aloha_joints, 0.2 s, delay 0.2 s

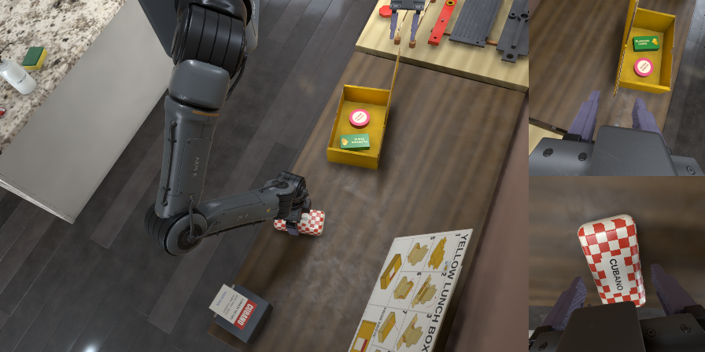R joints -32 43 -30 103 -22 -51 79, 117 -284 855, 0 0 -100, -21 -98 0, 92. L joints 67 48 -102 81 -47 24 18, 455 214 1043, -13 -58 -80, -97 25 -2, 47. Torso joints 694. Base. Camera 230 -734 2015, -17 45 -88, 98 3 -17
[1.173, 0.844, -1.778, 1.416, -0.817, 0.426, 0.321, 0.50, -0.562, 0.757, -0.529, 1.806, -0.377, -0.888, 1.383, 0.98, 0.694, 0.000, 0.000, 0.000]

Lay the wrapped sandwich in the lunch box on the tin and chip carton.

[1.173, 0.843, -1.778, 1.416, -0.817, 0.427, 0.321, 0.50, -0.493, 0.693, -0.578, 1.653, -0.320, -0.827, 1.304, 0.95, 0.694, 0.000, 0.000, 0.000]
